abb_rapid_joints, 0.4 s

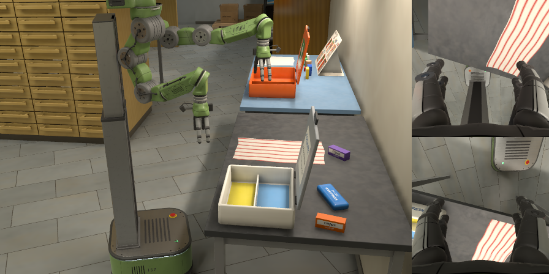R joints 41 -38 50 104 113 156 -18, 276 -367 167, 0 0 -100, 0 100 0, 126, tips 18 -74 147, 18 74 147, -18 74 147, -18 -74 147. L joints -23 49 33 25 127 138 -120, 634 -36 319, 0 0 -100, 0 -100 0, 126, tips 18 74 147, 18 -74 147, -18 -74 147, -18 74 147. Torso joints 841. Base. Camera 61 -2164 939, 12 91 -40, 99 -14 -3
T_ROB_R: MoveAbsJ [41.0,-37.9,50.2,103.5,112.6,156.5,-18.4], vmax, fine, tool0;
T_ROB_R: g_MoveTo 126.1;
T_ROB_R: Set_thumb [18.4,-73.8,146.7];
T_ROB_R: Set_index [18.4,73.6,146.7];
T_ROB_R: Set_middle [-18.4,73.6,146.7];
T_ROB_R: Set_ring [-18.4,-73.6,146.7];
T_ROB_L: MoveAbsJ [-22.8,49.3,33.2,25.4,127.4,138.1,-119.8], vmax, fine, tool0;
T_ROB_L: g_MoveTo 126.1;
T_ROB_L: Set_thumb [18.4,74.0,146.6];
T_ROB_L: Set_index [18.4,-74.1,146.5];
T_ROB_L: Set_middle [-18.4,-74.1,146.5];
T_ROB_L: Set_ring [-18.4,74.1,146.5];
Set_torso [841.4];
Set_base [0.0,0.0,0.0];

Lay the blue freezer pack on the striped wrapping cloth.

T_ROB_R: MoveAbsJ [41.1,-37.9,50.3,103.5,112.6,156.5,-18.5], vmax, fine, tool0;
T_ROB_L: MoveAbsJ [-22.8,49.2,33.3,25.4,127.4,138.1,-119.8], vmax, fine, tool0;
Set_base [91.4,-14.2,0.2];
